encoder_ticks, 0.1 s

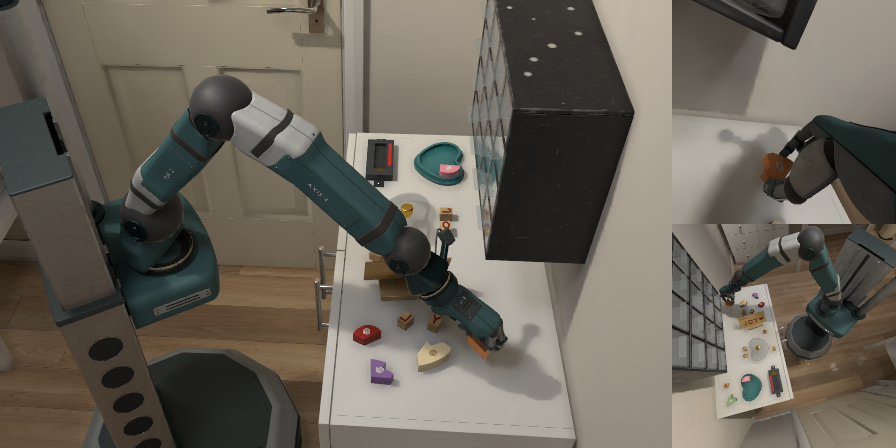R joints 50 28 100 10 24, 488 -464 862, 27 7 -96, 36 -93 3, 21, tips 15 21 124, 15 71 125, 7 43 68. Torso joints 481. Base. Camera -44 -1013 1855, 31 65 -70, 89 -45 -2
2615,2368,3191,2159,2324,21,15,21,124,15,71,125,7,43,68,481,0,0,2048

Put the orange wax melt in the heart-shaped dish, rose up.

2586,2264,3268,2181,2370,6,15,27,123,16,65,124,7,44,66,481,0,0,2048
